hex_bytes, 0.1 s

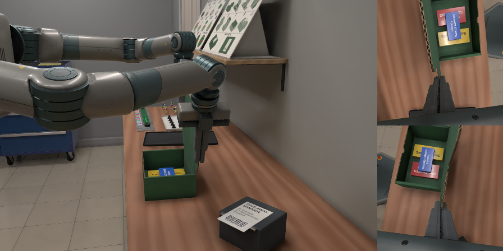R 28 347 908, -6 95 32, 99 1 15, 2. L -21 306 1227, -1 100 0, -99 -1 -15, 2. Base. Camera 1298, 0 27 96, 100 1 0

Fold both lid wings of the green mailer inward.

7FE7C28017AE8038F8FFF80082B8027FD8046EFFF0800800800
